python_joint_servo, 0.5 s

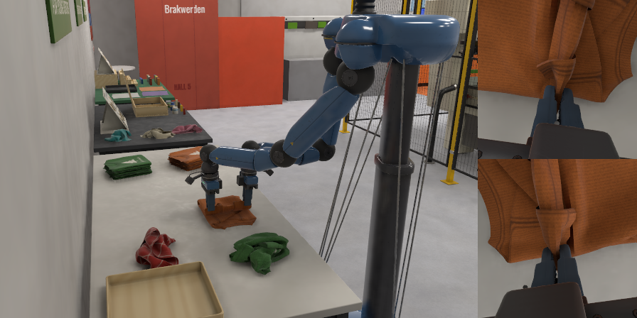R joints -21 0 101 0 -98 -3, 429 -82 58, 6 3 -100, 41 -91 0, 7. L joints -26 33 54 0 -87 -130, 570 -21 58, 0 0 -100, -40 91 0, 8. Torso joints 753. Base. Camera 314 1609 800, 8 -95 -31, -100 -9 0
right.servo_j([-0.364, 0.008, 1.761, 0.002, -1.703, -0.055])
right.gripper.move(0.007)
left.servo_j([-0.449, 0.576, 0.948, 0.002, -1.522, -2.276])
left.gripper.move(0.008)
torso.move(0.753)
base.move(0.000, 0.000, 0.000)

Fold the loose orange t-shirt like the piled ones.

right.servo_j([-0.386, 0.022, 1.691, 0.005, -1.673, -0.033])
right.gripper.move(0.006)
left.servo_j([-0.438, 0.562, 0.914, 0.001, -1.474, -2.286])
left.gripper.move(0.007)
